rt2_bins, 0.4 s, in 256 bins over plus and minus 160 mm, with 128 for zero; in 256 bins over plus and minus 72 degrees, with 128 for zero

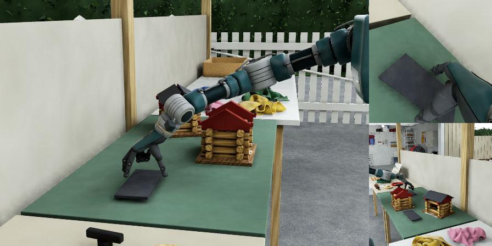R 698 33 49, -1 0 -100, 99 14 0, 96, tips 15 -12 123, 24 106 124, 7 106 125, -10 40 66, -21 39 60. Base. Camera 298 1320 524, 20 -95 -23, -98 -21 -1

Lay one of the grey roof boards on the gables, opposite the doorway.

0 128 127 128 128 128 128 0 128 128 128 128 128 128 128 128 128 128 128 128 128 128 128 128 128 128
